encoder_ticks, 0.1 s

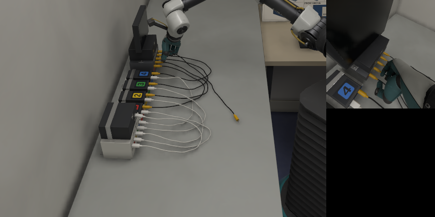R joints -15 123 73 -83 69 -55, 483 -604 923, 38 1 -92, -52 -82 -22, 6, tips 18 32 106, 18 62 108, 6 43 74, -10 40 66, -22 39 59. Torso joints 193. Base. Camera 1202 674 1815, -38 -69 -62, -84 53 -8
1876,3443,2875,1108,2837,1426,6,18,32,106,18,62,108,6,43,74,-10,40,66,-22,39,59,193,0,0,2048

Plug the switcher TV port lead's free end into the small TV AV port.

1808,3491,2817,1157,2884,1388,6,17,31,106,18,62,108,6,43,74,-10,40,66,-21,39,59,193,0,0,2048
